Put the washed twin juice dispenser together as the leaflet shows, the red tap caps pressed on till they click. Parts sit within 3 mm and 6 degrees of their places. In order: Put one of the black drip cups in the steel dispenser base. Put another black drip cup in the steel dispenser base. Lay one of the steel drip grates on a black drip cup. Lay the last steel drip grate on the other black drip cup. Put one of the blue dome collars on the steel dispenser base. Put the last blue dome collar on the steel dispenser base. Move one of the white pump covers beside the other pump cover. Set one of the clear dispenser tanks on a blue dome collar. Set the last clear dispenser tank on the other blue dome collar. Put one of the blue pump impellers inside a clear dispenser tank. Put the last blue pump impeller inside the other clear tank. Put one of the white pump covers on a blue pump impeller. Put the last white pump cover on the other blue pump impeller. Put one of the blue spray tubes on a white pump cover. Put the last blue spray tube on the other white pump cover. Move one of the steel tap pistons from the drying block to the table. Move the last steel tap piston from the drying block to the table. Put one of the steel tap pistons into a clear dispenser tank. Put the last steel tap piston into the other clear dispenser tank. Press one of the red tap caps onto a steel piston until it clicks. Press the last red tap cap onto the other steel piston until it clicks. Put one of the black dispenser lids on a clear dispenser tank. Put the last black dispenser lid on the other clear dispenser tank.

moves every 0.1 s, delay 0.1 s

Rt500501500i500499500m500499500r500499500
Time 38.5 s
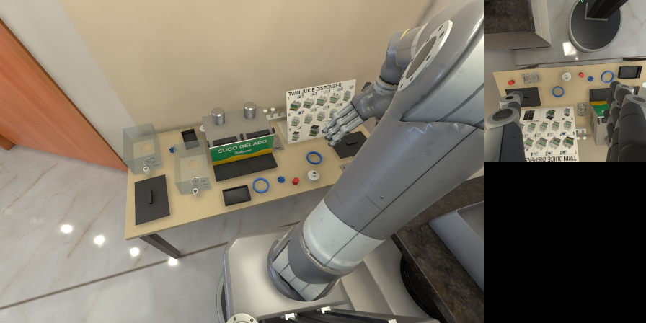C555 R597628369500600500401500485152t500408676i530590678m500590678r470590678e552525289

R495499499t500505500i500495500m500495500r500495500
R486499498
R475504497501499500500t500504500i500496500m500496500r500496500
R464513495t500503500i500497500m500497500r500497500
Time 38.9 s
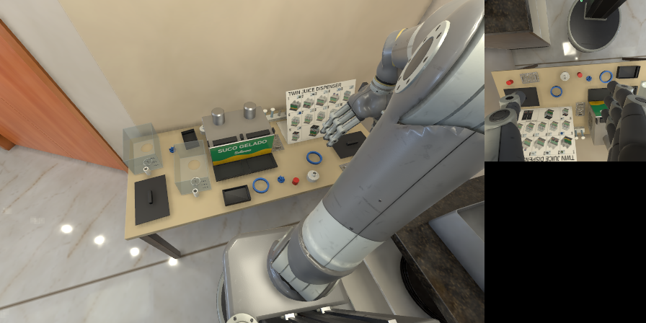C555 R591628369500600501401500485149t500413676i530585678m500585678r470585678e549524287

R458520494501499500500t500502501i500499500m500499500r500499500
R456524494501499501500t500510503i500495501m500495501r500495501
R456526494501499501500t500502501i500499500m500499500r500499500
R457527494502499501500t500511502i500494501m500494501r500494501
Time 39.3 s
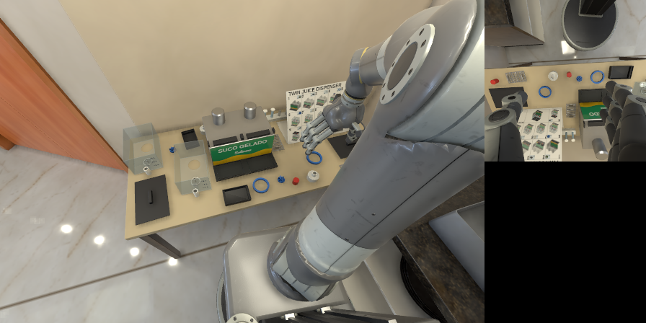C555 R572639366500600502401500483139t500419678i530581679m500581679r470581679e543523283

R457529494502499501500t500497498i500501499m500501499r500501499
R458529494t500504500i500498500m500498500r500498500
R458529494501499501500t500494497i500503499m500503499r500503499
R458529494501498501500t500496498
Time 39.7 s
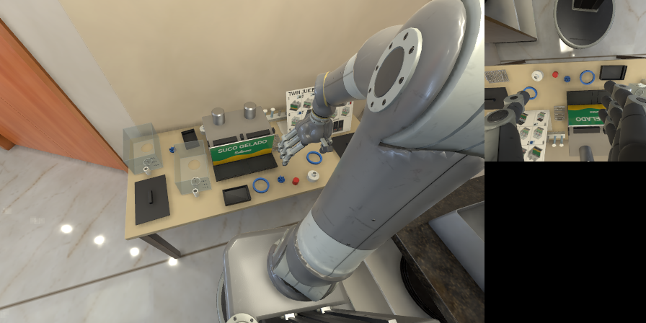C555 R553652363499600504402500482136t500420678i530580679m500580679r470580679e540522283

R458530494501498501500
R459531495502499501500
R460531495502499501500
R459531494
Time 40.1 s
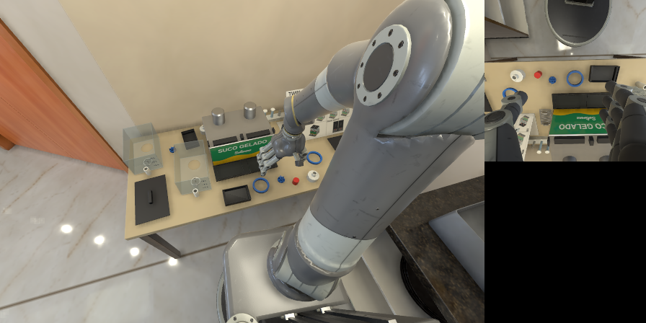C555 R534666361499600506402500480142t500416676i530582678m500582678r470582678e540524290

R460532494501499501500
R460533495502499501500
R461533495502499501500
R462533495501498501500
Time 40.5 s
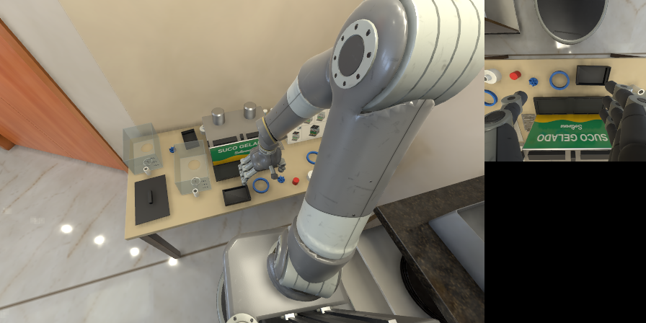C555 R516681358498600508402500479142t500416676i530582678m500582678r470582678e537528304

R463535495501498501500e483517537
R463536495502499501500e478520537
R465537495e470522534
R468537496e462524530
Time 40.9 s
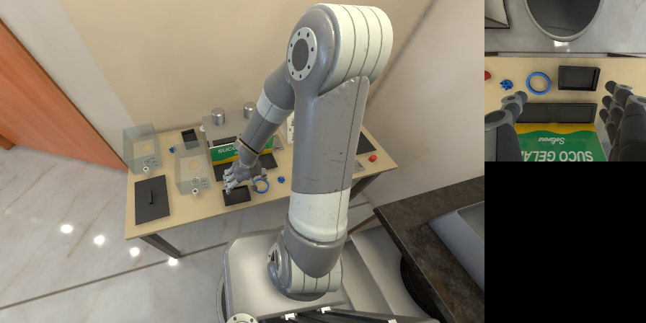C555 R500697356497600509403499477142t500416676i530582678m500582678r470582678e526537321

R477533497501499501500e461521521
R487525498e466516512
R495514500e477510505
Re490503500
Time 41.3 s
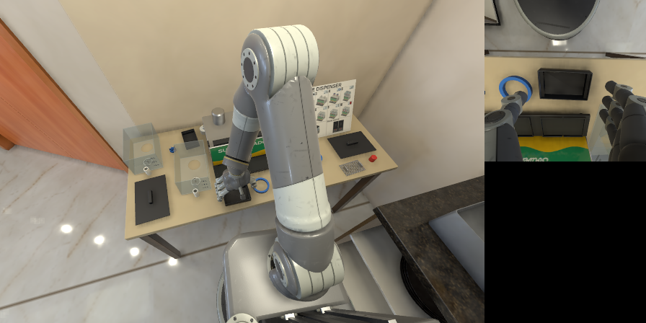C555 R493709355496599509403499476142t500416676i530582678m500582678r470582678e512545328

R501501500e498500499
Re500500499
hold
R500499500
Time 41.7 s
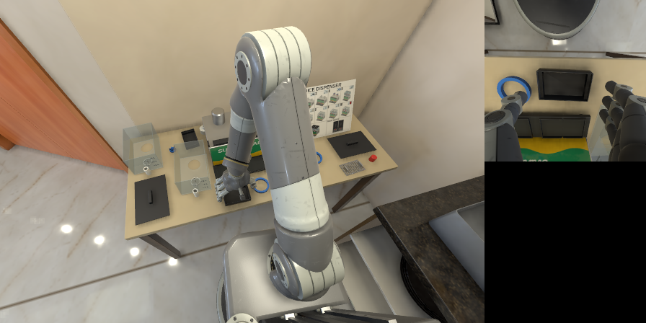C555 R493709355496599510403498476142t500416676i530582678m500582678r470582678e512545327

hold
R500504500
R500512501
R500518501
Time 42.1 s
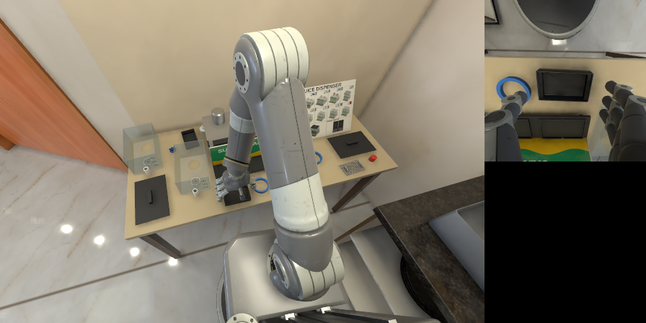C555 R493711355496599509403498476142t500416676i530582678m500582678r470582678e509547329

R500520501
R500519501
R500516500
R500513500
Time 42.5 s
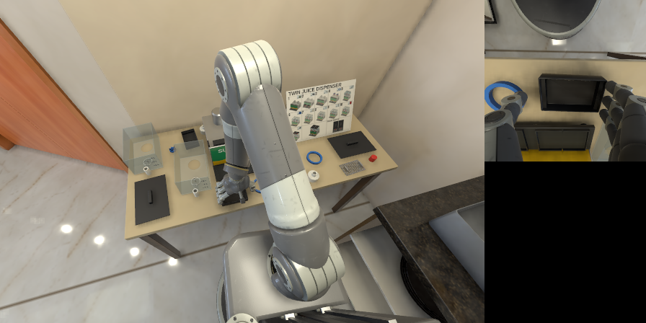C555 R493719355496599509403498476143t500416676i530585677m500582678r470582678e501553332

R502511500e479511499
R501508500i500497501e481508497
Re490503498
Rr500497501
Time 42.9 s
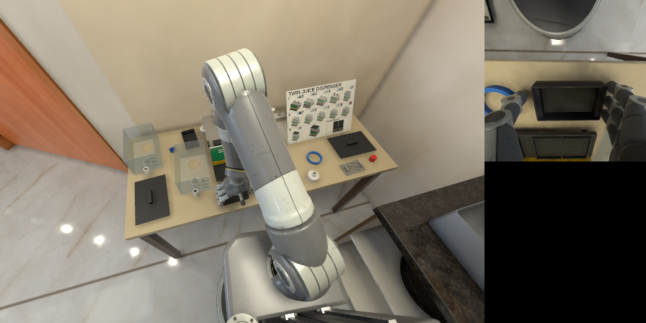C555 R493723355496599509403498476143t500416676i530582678m500583678r470584678e496557332

hold
hold
R500491500
R500482500
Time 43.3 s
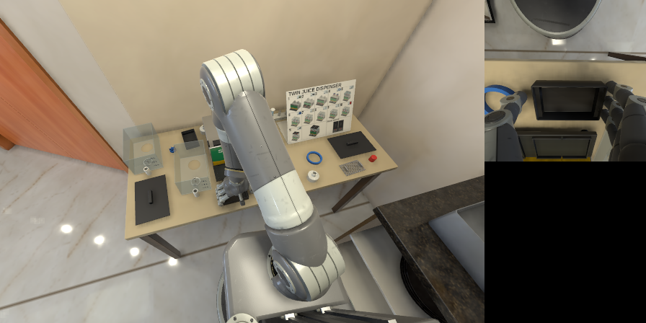C555 R493721355496599510403499476143t500416676i530582678m500582678r470583678e497555331

R499476501500499500500
R497474503500498500500
R494479504500497500500r500500499
R494486503500497500500r500501500
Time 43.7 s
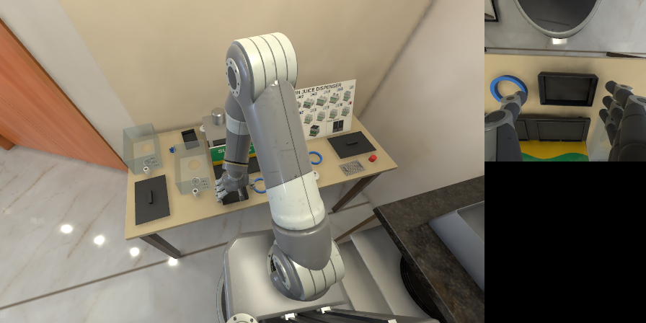C555 R491711357496599510404499473143t500416676i530582678m500582678r470581678e510547329

R496493502
hold
hold
hold
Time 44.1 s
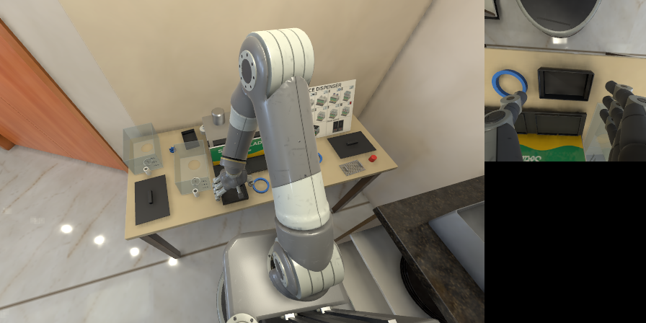C555 R490709357496599510404499472143t500416676i530582678m500582678r470582678e513546329

R499507500
R499514500500501500500
R500519500500502500500
R500521500500502500500
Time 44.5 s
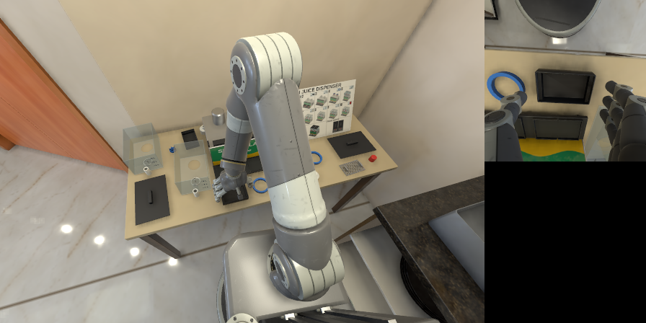C555 R490715357496599510404499473143t500416676i530582678m500582678r470582678e507550331

R500519500
R500516501
R500511500
R500508500
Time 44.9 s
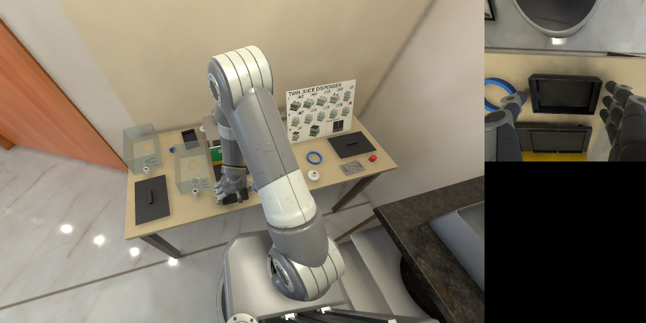C555 R490722357496599510403499474143t500416676i530582678m500582678r470582678e498556333

hold
hold
hold
hold
Rt500505500i500495500m500495500r500496500
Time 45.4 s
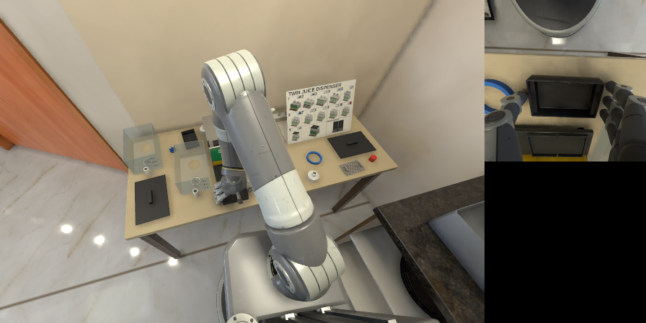C555 R490723357496599510403499474143t500416676i530582678m500582678r470582678e496557333

hold
R500500500t500504500i500496500m500495500r500496500
Rt500503500i500496500m500495500r500496500
Ri500496500m500495500r500496500
Rt500502500i500496500m500495500r500496500
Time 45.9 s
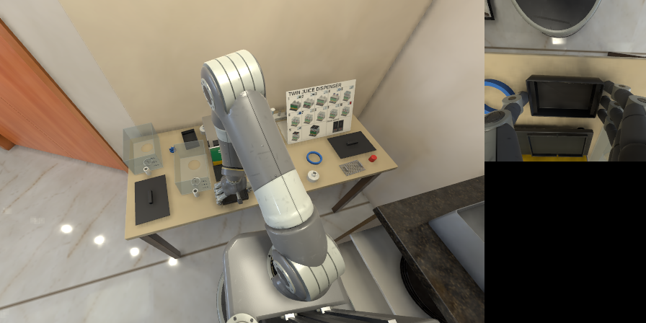C555 R490723357496599510403499474130t500421676i530575678m500575678r470576678e496557333

Rt500503500i500496500m500495500r500496500
Rt500498500i500496500m500501500r500496500
Ri500501500r500496500
Rt500501500i500501500m500499500r500501500
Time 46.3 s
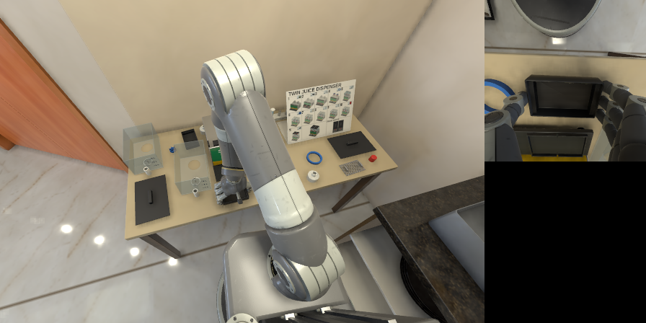C555 R490723357496599510403499474131t500419676i530572678m500573678r470571678e496557333

Rt500513502i500495501m500493501r500497501
Rt500524502i500489501m500488501r500492501
Rt500530502i500485501m500485501r500486501
Rt500528502r500486501
Ri500484501m500483501r500485501
hold
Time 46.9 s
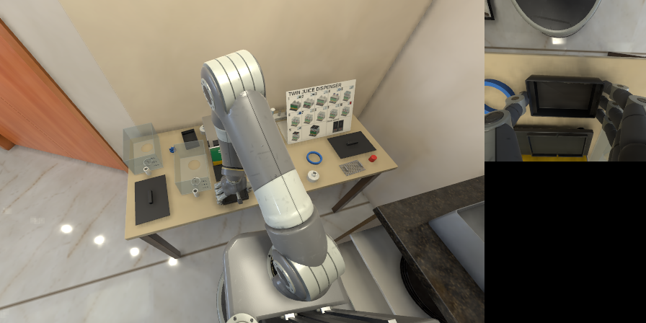C555 R490723357496599510403499474124t500423676i530571678m500571678r470571678e496557333

Rm500484501
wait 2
R502492503
R505483506
R513479513
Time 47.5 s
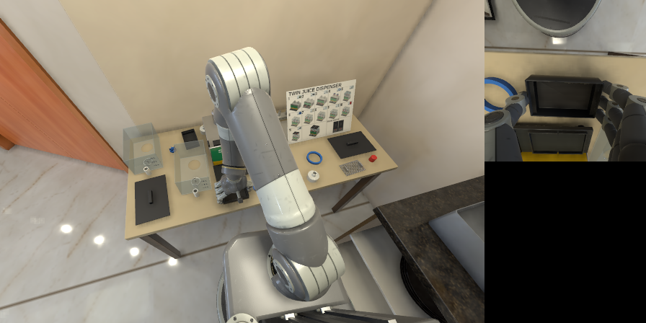C555 R491719358496599510403499474124t500423676i530571678m500571678r470571678e502554333

R518479520e550487506
R522480527e549490504
R526480531e549493504
R530482534e548496504
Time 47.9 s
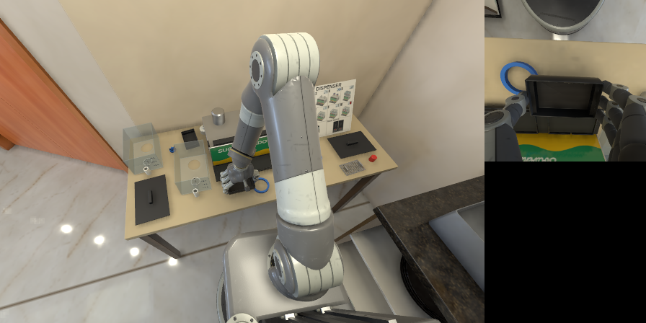C555 R501710370496599510403499474124t500423676i530571678m500571678r470571678e524549335

R531485535500499500500
R531488536
R532490537
R531495537
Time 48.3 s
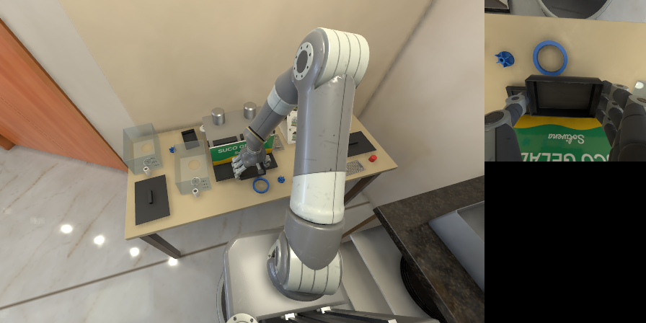C555 R514704386496599510404499473124t500423676i530571678m500571678r470571678e542550337

R530499536
R523505528
R515511517
R506510507
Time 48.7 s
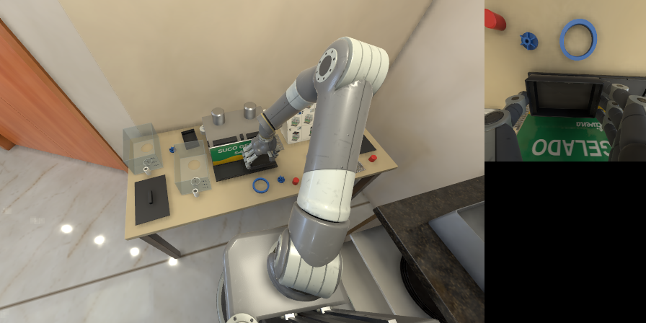C555 R525706398496599509404499473124t500423676i530571678m500571678r470571678e551556341

R502504502
hold
hold
R500501500
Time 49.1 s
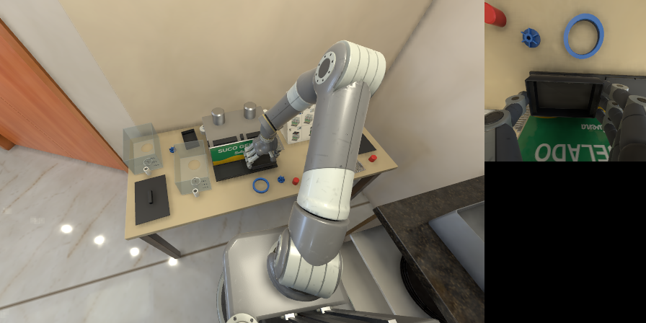C555 R525707399496599510404499473124t500423676i530571678m500571678r470571678e552557342

R499505503501500501500
R498509505502500502500
R498513507502500502500
R498514508503500502500
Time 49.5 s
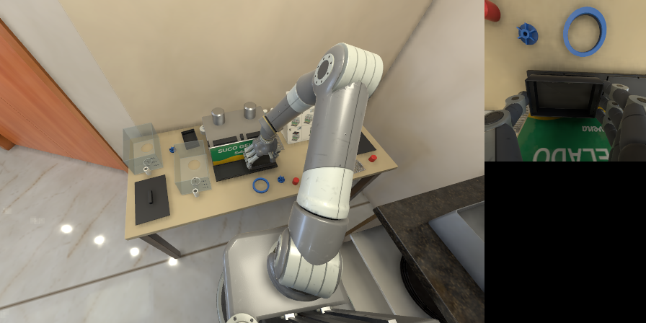C555 R525711401494599512404498473124t500423676i530571678m500571678r470571678e552560344

R498513506
R499509503
R501505500501499500500
R503502498
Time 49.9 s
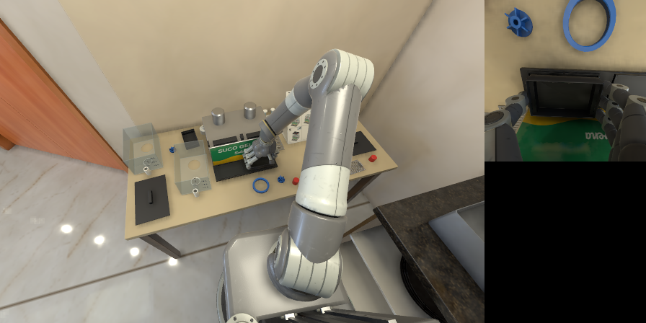C555 R524716402493599514404497473124t500423676i530571678m500571678r470571678e552563346

R502501499499500499500
R500502501497501497500
R498504501
R498503501499500498500
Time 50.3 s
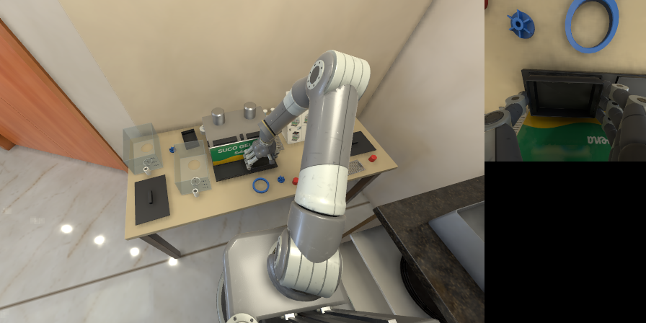C555 R525717403496599512404499473124t500423676i530571678m500571678r470571678e550564347

hold
R500500500
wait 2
Rt500514502i500493501m500492501r500493501
Rt500499500i500500501m500500501r500500501
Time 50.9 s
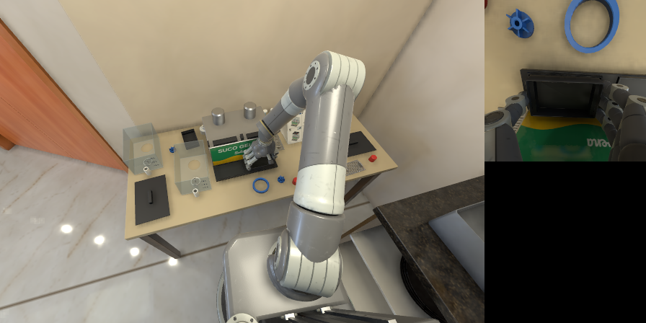C555 R524717403497599511404500473124t500423676i530571678m500571678r470571678e549565348

Rt500499500i500501500m500501500r500502500
Rt500498500i500502500m500502500r500502500
Rt500497500i500503500m500503500r500503500
Rt500493500i500509500m500509500r500507500
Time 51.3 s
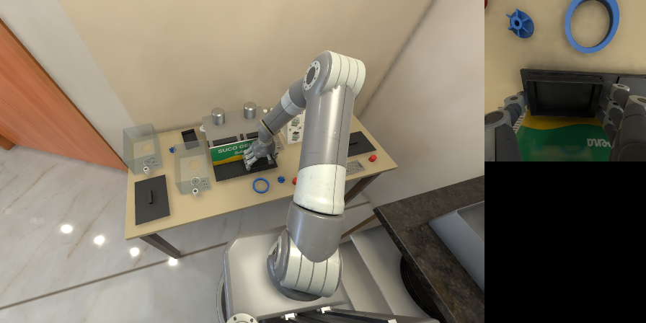C555 R524717403497599511404500473130t500420676i530574678m500574678r470574678e549565348

Rt500495500r500507500
Rt500498500i500505500m500505500
Rt500501500i500501500m500501500
hold
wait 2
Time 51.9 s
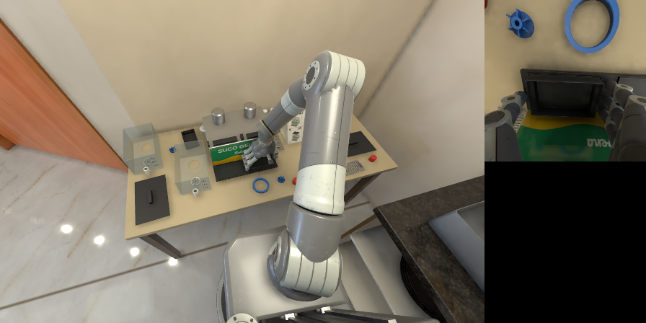C555 R524717403497599511404500473142t500416676i530582678m500581678r470581678e549565348

R499491497t500499500i500501500m500501500r500501500
R497481494500502500500
R492472486500505500500
R487467477500508500500
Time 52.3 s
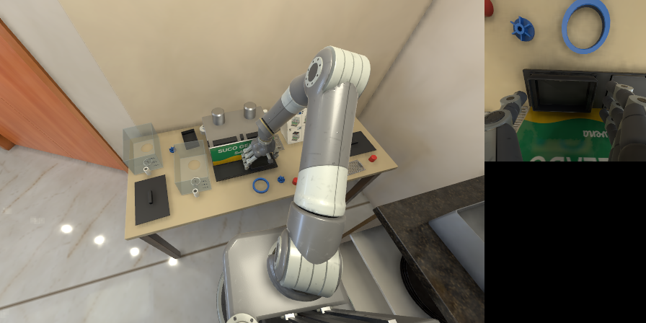C555 R522710399497599512403500477144t500415675i530583678m500582678r470582678e547558343

R483465472500511500500
R479465471499512500500
R476466473499514500500
R473466476499515500500
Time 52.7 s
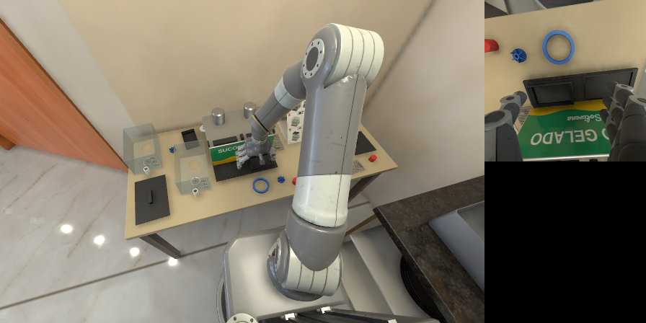C555 R514694387499599512400500496144t500415675i530583678m500583678r470582678e539543330

R469466481499516500500
R466466486499516500500
R463467493499516500500
R461469501499517501500
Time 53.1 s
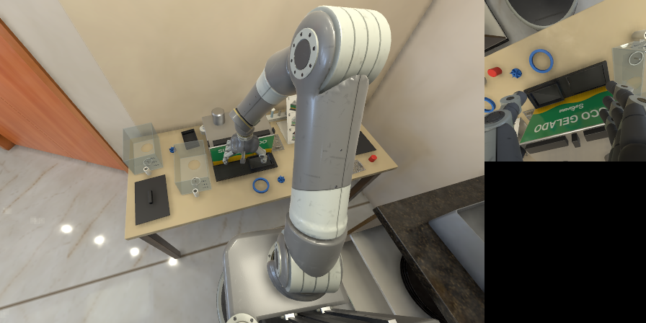C555 R499679381502599512402500521144t500415675i530583678m500583678r470582678e530535317

R460472508499517501500
R460474514499516500500
R460476519499515500500
R460478523500514500500
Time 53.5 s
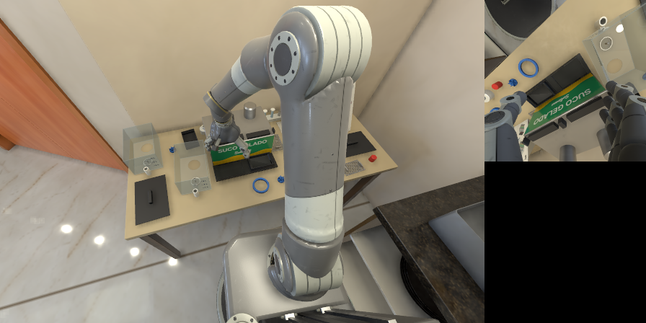C555 R481667386505599510411499545144t500415675i530583678m500583678r470582678e522535317

R462481527500513501500
R463484529500512501500
R465489531500511500500
R467492531501510500500
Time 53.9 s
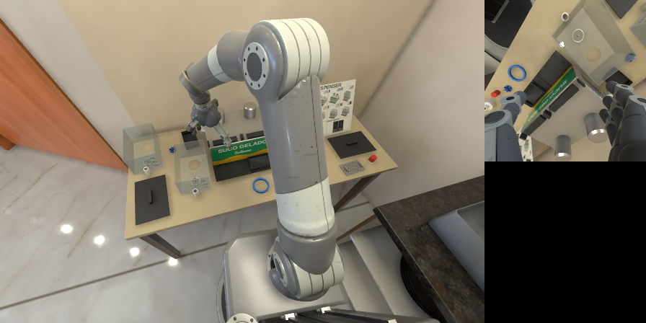C555 R464659399506599508421500562144t500415675i530583678m500583678r470582678e512542325

R476499524501508500500
R486504515501505501500
R494504507
hold
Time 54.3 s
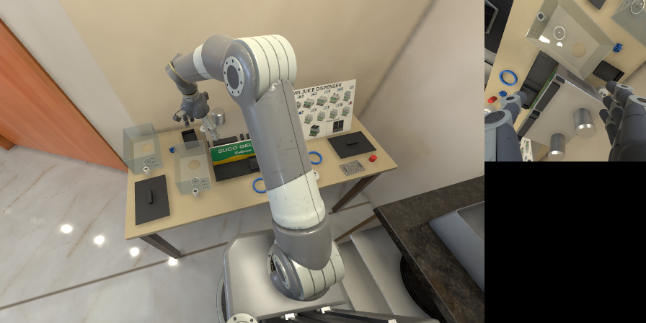C555 R457660406507599508427499568144t500415676i530583678m500583678r470582678e507549330

hold
hold
R500500500 B501500500
B508500500
